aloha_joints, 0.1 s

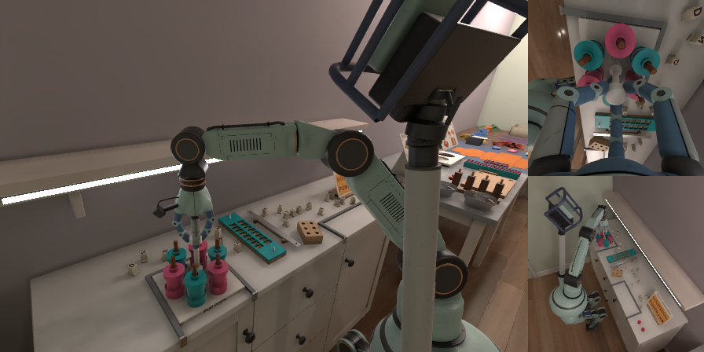R joints -52 28 60 -10 83 75, 385 438 154, 0 0 -100, 92 -39 0, 25, tips 0 -20 146, 18 10 146, -17 11 146. Torso joints 88. Base. Camera -152 686 573, 70 -61 -38, -64 -77 5
[-0.908, 0.492, 1.050, -0.179, 1.457, 1.317, 0.17, 0.000, -0.020, 0.146, 0.018, 0.010, 0.146, -0.017, 0.011, 0.146, 0.088, 0.000, 0.000, 0.000]

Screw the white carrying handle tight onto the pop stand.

[-0.909, 0.486, 1.057, -0.181, 1.447, 1.787, 0.07, 0.000, 0.000, 0.136, -0.006, -0.003, 0.131, 0.006, -0.006, 0.130, 0.088, 0.000, 0.000, 0.000]
